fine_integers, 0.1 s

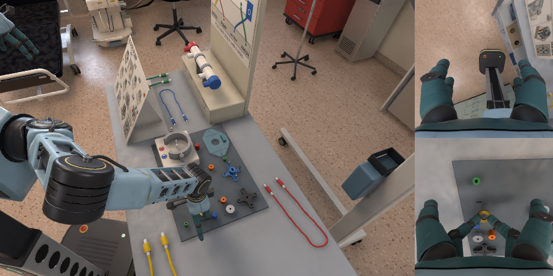R 83 -591 55, 0 0 -100, 86 50 0, 112, tips 19 -82 123, 19 83 123, -19 14 130, -19 -14 130. L 446 138 356, 0 0 -100, 0 -100 0, 112, tips 19 66 131, 19 -66 131, -19 -66 131, -19 66 131. Base. Camera -233 -677 848, 62 10 -78, 16 -99 0
8257,-59069,5530,-15644,-27230,15,11170,1856,-8238,12273,1857,8252,12272,-1857,1401,13035,-1857,-1396,13038,44563,13754,35641,-31396,-10,16,11170,1857,6611,13104,1857,-6608,13104,-1857,-6607,13104,-1857,6615,13101,0,0,0

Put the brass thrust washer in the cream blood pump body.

12522,-56754,8852,-12078,-28975,10,11170,1856,-8222,12298,1857,8281,12293,-1857,110,12529,-1857,-99,12527,44582,13791,35627,-31413,-9,6,11170,1857,6611,13104,1857,-6608,13104,-1857,-6607,13104,-1857,6615,13101,-2,1,2
